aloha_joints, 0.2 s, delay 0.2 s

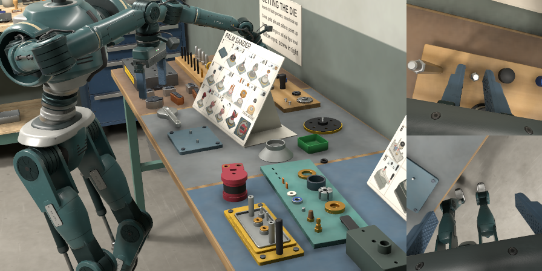R joints 106 41 -88 113 -74 97 -107, 392 -139 263, 0 0 -100, 0 -100 0, 110. L joints 63 75 -84 44 -85 42 8, 449 761 46, 39 32 -87, 62 -78 0, 26. Torso joints 444. Base. Camera 1203 -1657 832, -37 84 -39, 92 38 -6
[1.105, 1.313, -1.459, 0.772, -1.485, 0.732, 0.145, 0.24, 1.851, 0.717, -1.528, 1.968, -1.285, 1.696, -1.868, 1.00, 0.444, 0.000, 0.000, 0.000]

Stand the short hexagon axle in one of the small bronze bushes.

[1.105, 1.312, -1.458, 0.770, -1.483, 0.732, 0.143, 0.00, 1.851, 0.717, -1.528, 1.968, -1.285, 1.696, -1.868, 1.00, 0.444, 0.000, 0.000, 0.000]
